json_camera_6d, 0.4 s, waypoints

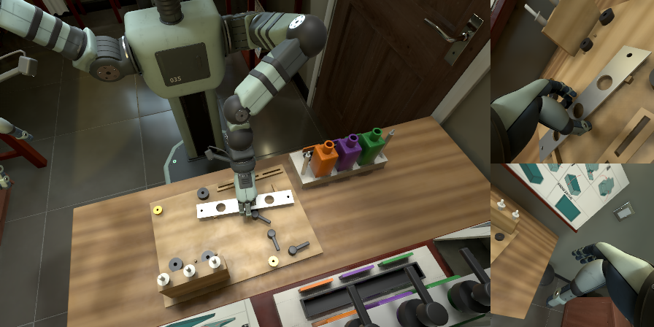R -407 -7 492, 4 54 84, -1 84 -54, 81, tips 13 -10 103, 18 89 104, 3 90 105, -11 90 102. L -5 110 785, 4 53 85, -16 -83 53, 52, tips 13 -7 104, 20 -71 105, 5 -72 105, -8 -34 55. Base. Camera 1536, -3 -54 -84
{"right": {"position": [-0.407, -0.007, 0.492], "rotation": [0.999, -0.014, -0.040, -0.009, 0.842, -0.540], "gripper": 0.081, "thumb": [0.013, -0.010, 0.103], "index": [0.018, 0.089, 0.104], "middle": [0.003, 0.090, 0.105], "ring": [-0.011, 0.090, 0.102]}, "left": {"position": [-0.005, 0.110, 0.785], "rotation": [-0.987, 0.153, -0.052, -0.157, -0.832, 0.531], "gripper": 0.052, "thumb": [0.013, -0.007, 0.104], "index": [0.020, -0.071, 0.105], "middle": [0.005, -0.072, 0.105], "ring": [-0.008, -0.034, 0.055]}, "base": [0.000, 0.000, 0.000]}

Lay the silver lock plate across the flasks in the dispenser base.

{"right": {"position": [-0.407, -0.007, 0.492], "rotation": [0.999, -0.016, -0.038, -0.007, 0.841, -0.540], "gripper": 0.081, "thumb": [0.013, -0.010, 0.103], "index": [0.018, 0.089, 0.104], "middle": [0.003, 0.090, 0.105], "ring": [-0.011, 0.090, 0.102]}, "left": {"position": [-0.006, 0.112, 0.792], "rotation": [-0.987, 0.153, -0.052, -0.157, -0.832, 0.532], "gripper": 0.051, "thumb": [0.013, -0.007, 0.104], "index": [0.020, -0.071, 0.105], "middle": [0.005, -0.072, 0.105], "ring": [-0.008, -0.034, 0.055]}, "base": [0.000, 0.000, 0.000]}
